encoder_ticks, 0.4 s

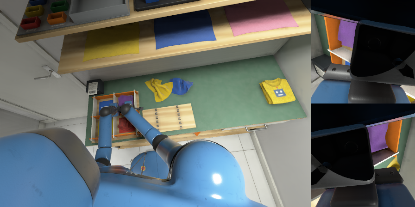R joints -40 19 65 -15 -60 -47, 544 107 35, 47 10 -88, 88 0 47, 6. L joints 0 1 90 6 -62 -93, 544 193 35, 47 -10 -88, -88 0 -47, 6. Torso joints 744. Base. Camera 111 -157 1044, 39 6 -92, -10 -99 -11
1596,2269,2790,1881,1370,1512,6,2047,2055,3070,2121,1338,994,6,744,0,0,2048

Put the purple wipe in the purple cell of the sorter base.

1596,2269,2789,1881,1371,1512,21,2047,2056,3069,2122,1339,993,21,744,0,0,2048
